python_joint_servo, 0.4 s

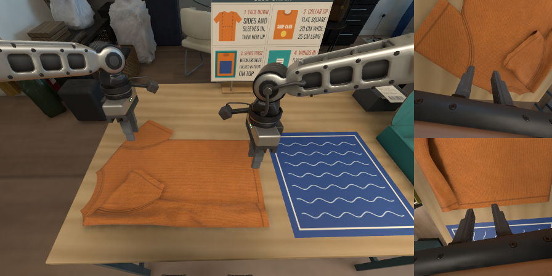R joints 100 31 -119 103 -77 69 -26, 387 -125 891, -18 -1 -98, 98 2 -18, 31. L joints 94 38 -112 83 104 -78 -47, 473 219 896, -18 -1 -98, -98 -4 18, 31. Torso joints 427. Base. Head 0 50. Camera 117 0 1296, 64 0 -77, 0 -100 0
right.servo_j([1.742, 0.542, -2.073, 1.801, -1.341, 1.212, -0.452])
right.gripper.move(0.031)
left.servo_j([1.648, 0.667, -1.958, 1.442, 1.811, -1.368, -0.823])
left.gripper.move(0.031)
torso.move(0.427)
base.move(0.000, 0.000, 0.000)
head.move(0.001, 0.873)

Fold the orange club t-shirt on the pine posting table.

right.servo_j([1.744, 0.545, -2.073, 1.807, -1.342, 1.212, -0.449])
left.servo_j([1.650, 0.671, -1.959, 1.449, 1.811, -1.368, -0.819])
base.move(0.040, 0.000, 0.010)
head.move(0.001, 0.876)
